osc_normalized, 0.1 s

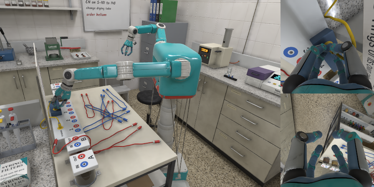R 327 -443 245, 30 0 -96, 1 100 0, 34, tips 0 -24 124, 24 0 123, 0 24 123, -24 0 123. L 728 288 117, 48 7 -88, 62 68 39, 1, tips 0 8 120, 0 0 121, 0 -6 122, -18 0 122. Base. Camera 365 1202 649, -10 -89 -44, -99 9 4

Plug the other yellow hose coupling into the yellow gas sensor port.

[0.000, 0.000, 0.000, 0.000, 0.000, 0.000, 0.46, 0.000, 0.000, 0.000, 0.000, 0.000, 0.000, 0.000, 0.000, 0.000, 0.000, 0.000, 0.000, -0.001, -0.007, 0.024, 0.013, -0.005, 0.000, 1.00, 0.000, 0.000, 0.000, 0.000, 0.000, 0.000, 0.000, 0.000, 0.000, 0.000, 0.000, 0.000, 0.000, 0.000, 0.000]
